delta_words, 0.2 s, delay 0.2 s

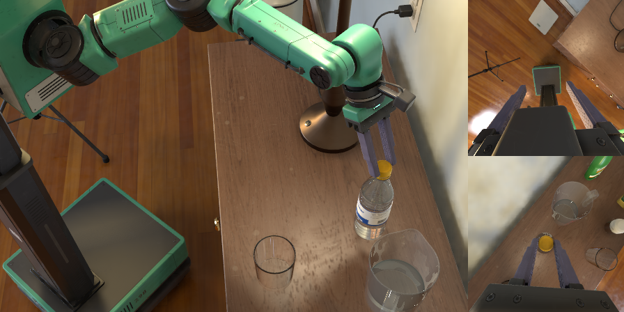R 215 877 630, 26 91 -33, -80 0 -61, 30. L -270 677 1173, 0 100 0, 76 0 -65, 80. Camera 1098, -5 80 60, 100 6 0

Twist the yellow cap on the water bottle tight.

R right 1 down 4 near 1 cw 15 tipleft 1 close 30 L right 2 near 1 tipaway 0
